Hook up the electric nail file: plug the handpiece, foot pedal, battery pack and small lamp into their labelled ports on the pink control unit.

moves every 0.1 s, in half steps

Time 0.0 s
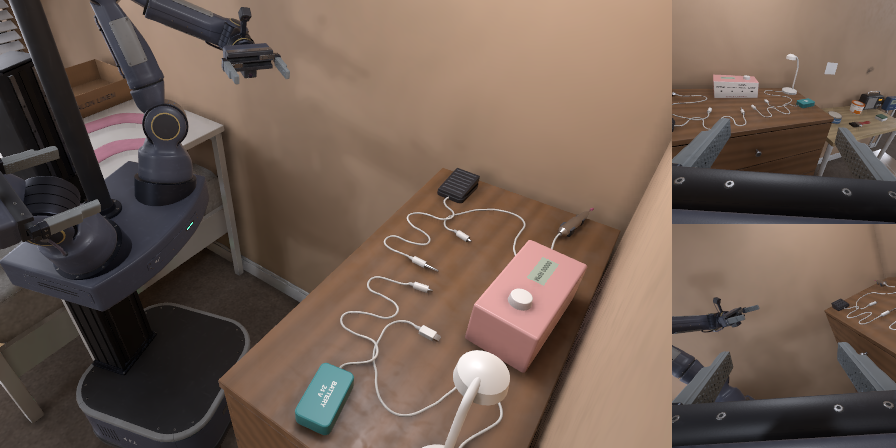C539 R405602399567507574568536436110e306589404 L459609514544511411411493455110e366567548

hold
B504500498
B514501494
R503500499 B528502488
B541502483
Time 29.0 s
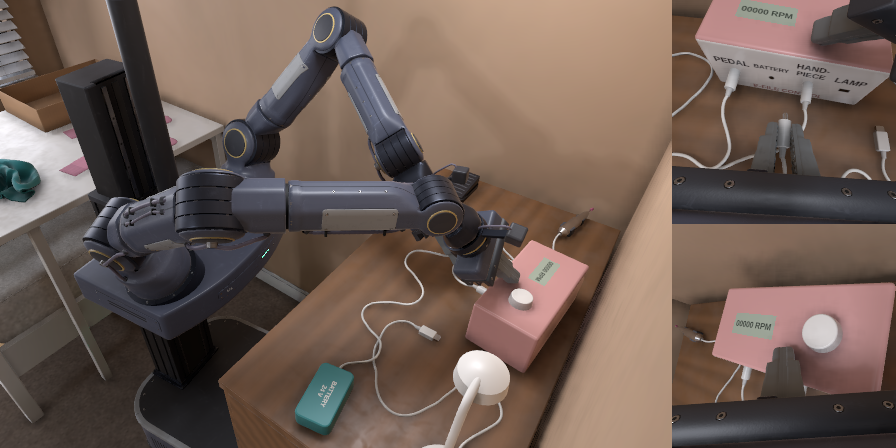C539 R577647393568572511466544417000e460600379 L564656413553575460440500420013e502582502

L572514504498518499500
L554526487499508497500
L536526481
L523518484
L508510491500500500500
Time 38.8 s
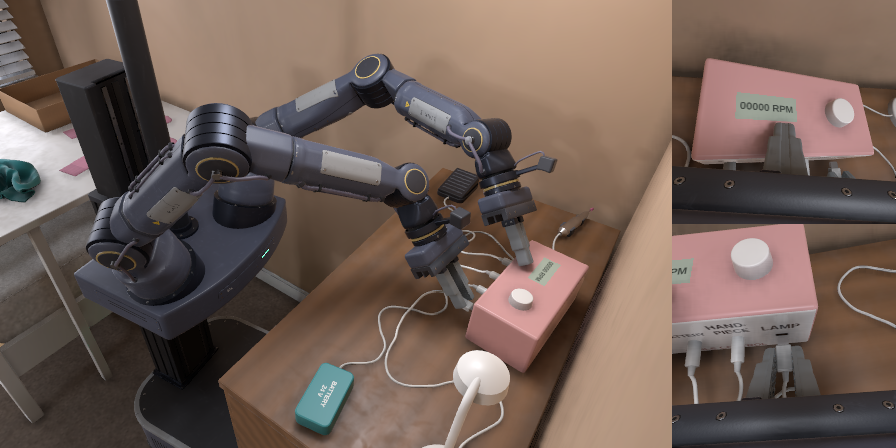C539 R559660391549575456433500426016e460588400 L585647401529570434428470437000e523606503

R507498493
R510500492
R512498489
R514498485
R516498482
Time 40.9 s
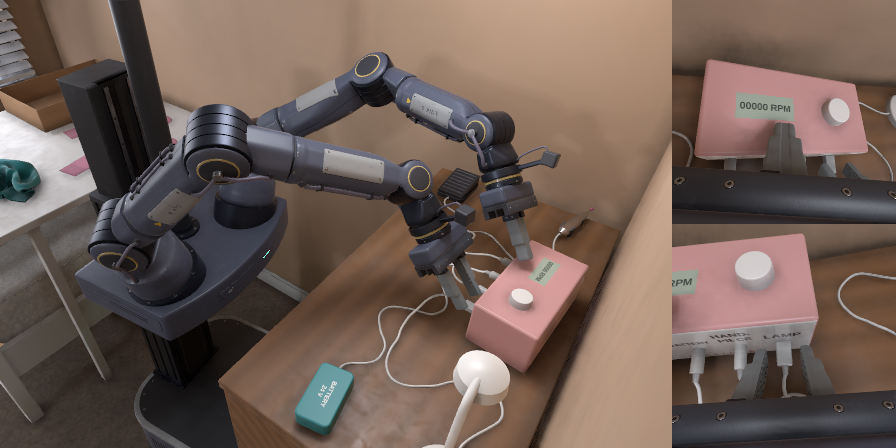C539 R559657391549575456433500426034e458586400 L584643403527572436429470436000e521604504

R446440536500500500527 L457454551506496494540
R438442536 L453462558506496494540
R435446534500500500539 L452466559506498494540
R436448532 L452470559507498493540
R439450532500500500520 L453470558507496493540
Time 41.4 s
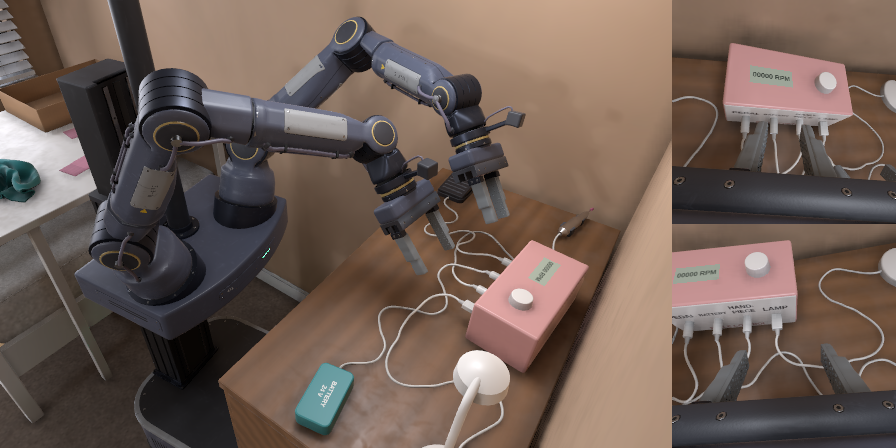C539 R544642401550574456434500425078e443575402 L573633418534573441430478433041e510589519

R449460527 L462476547506498494540
R462470518 L473484535504498498533
R480486509 L485492516
R491494503 L492496505502500501500
R497500501
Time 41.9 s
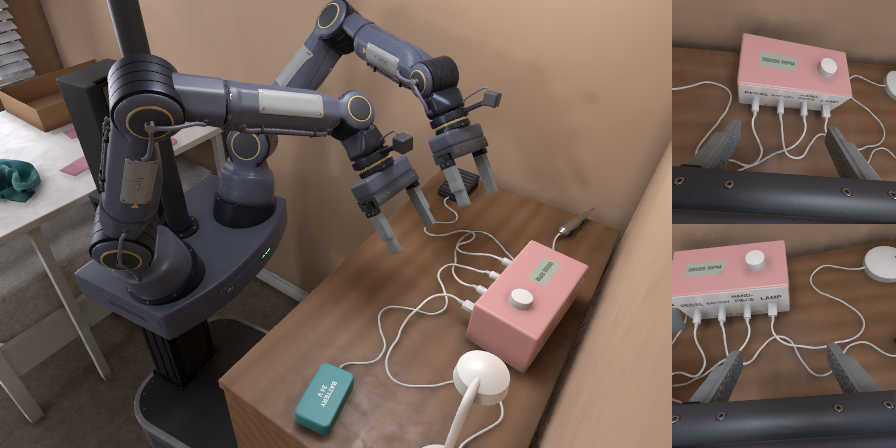C539 R536635405550575456433500425088e436571402 L567629426537574444430482431088e503584525

hold
hold
hold
hold
hold
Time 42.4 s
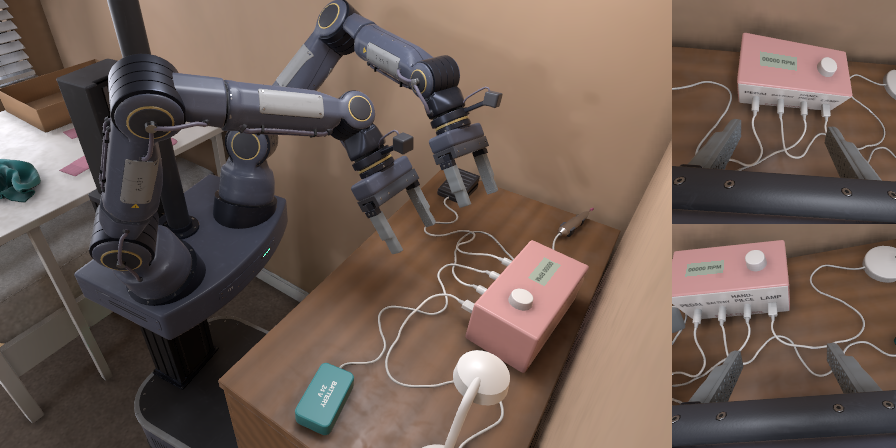C539 R536636405550575456433500425088e437572402 L567629426536574444430482431088e503584525

hold
L496498499
hold
hold
hold
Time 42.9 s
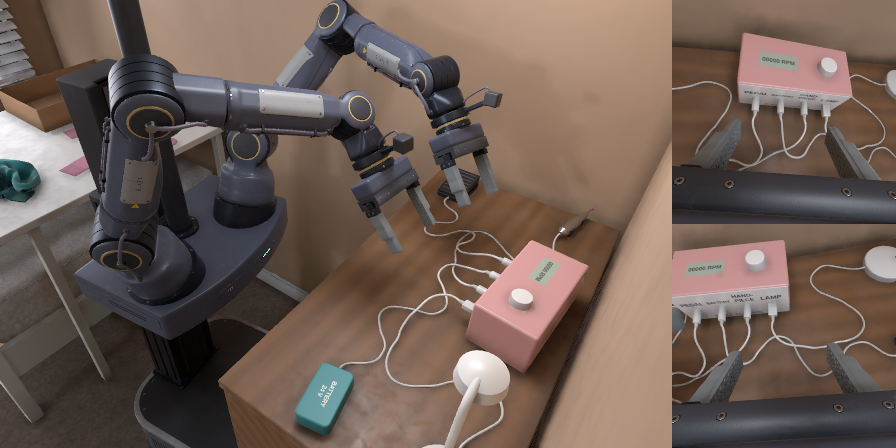C539 R536636405550575456433500425088e437572402 L567629426536574444430482431088e503584525

done
